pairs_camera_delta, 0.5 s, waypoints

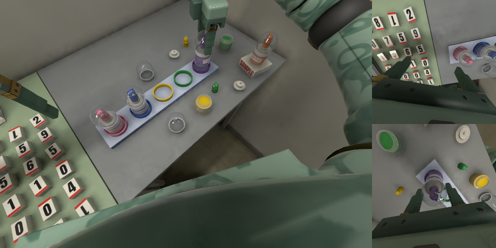R 56 -246 416, 0 40 92, 26 88 -39, 57. L -315 -7 253, 0 39 92, 96 -27 11, 110. Base. Camera 1192, 0 -40 -92

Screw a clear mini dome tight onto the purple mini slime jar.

R: position x=+0 y=+8 z=+20 rotation rx=+0.4 ry=+0.0 rz=+0.0 grip=-9 | L: position x=+0 y=+0 z=+0 | base forward=+0 left=+0 turn_left=+0.0
